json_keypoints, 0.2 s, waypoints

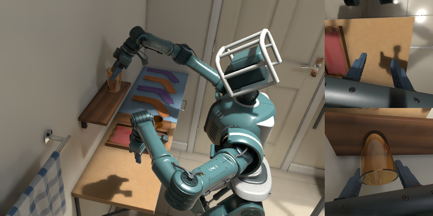R 602 -62 396, 50 15 -85, -31 95 0, 65. L 391 199 206, 0 -21 -98, 25 95 -20, 50. Base. Camera 220 977 992, 12 -81 -57, -98 -20 8
{"right": {"points": [542.2, -81.0, 498.9, 614.7, -102.9, 396.5, 588.7, -21.9, 396.1]}, "left": {"points": [391.5, 223.7, 323.7, 399.9, 232.1, 199.3, 382.7, 165.9, 213.3]}, "base": [0.0, 0.0, 0.000]}

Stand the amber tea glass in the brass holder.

{"right": {"points": [514.7, -86.1, 507.8, 585.5, -102.9, 405.4, 562.8, -32.0, 405.0]}, "left": {"points": [391.2, 223.6, 323.8, 399.7, 232.0, 199.4, 382.4, 165.8, 213.4]}, "base": [0.0, 0.1, 0.000]}
